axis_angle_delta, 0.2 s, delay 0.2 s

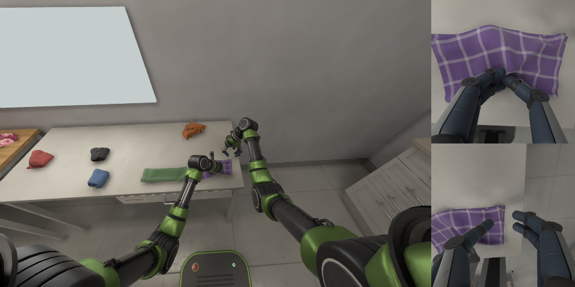R 657 -130 872, 0 -2 -100, 3 -100 2, 32, tips 0 -25 145, 12 24 146, -12 24 146. L 573 -18 825, 35 -1 -94, 1 -100 1, 0, tips 0 7 145, 12 -4 147, -12 -1 145. Base. Head -3 49. Camera 113 -4 1600, 66 -3 -75, -5 -100 0

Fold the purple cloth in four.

right position: 0.1 4.4 -0.4; rotation: 0.67 -0.71 0.22 0.1; gripper: 3.2; thumb: 0.0 0.0 0.0; index: 0.0 0.0 0.0; middle: 0.0 0.0 0.0
left position: -0.2 0.0 0.2; rotation: -0.01 -1.00 0.00 16.9; thumb: 0.0 -1.1 -0.5; index: 0.0 1.1 -0.5; middle: 0.0 0.5 -0.3
base: 0.0 0.0 0.0
head: -0.1 0.1
